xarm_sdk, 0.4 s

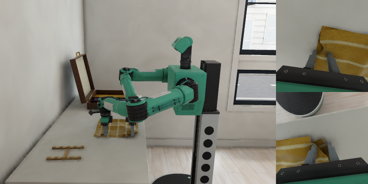R 410 184 24, 0 1 -100, 0 100 1, 32. L 583 189 22, 1 -1 -100, 0 -100 1, 32. Base. Camera 405 1667 686, -2 -97 -25, -100 1 2
right.set_servo_cartesian([409.6, 184.4, 24.4, 179.4, 0.0, 179.8])
right.set_gripper_position(245)
left.set_servo_cartesian([583.4, 189.1, 22.4, 179.7, -0.3, 0.3])
left.set_gripper_position(246)
base.move(0.0, 0.0, 0.0)

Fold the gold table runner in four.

right.set_servo_cartesian([409.9, 185.1, 33.3, 179.4, 0.0, 179.8])
left.set_servo_cartesian([583.9, 189.6, 30.2, 179.7, -0.3, 0.3])
base.move(0.0, 0.1, 0.0)
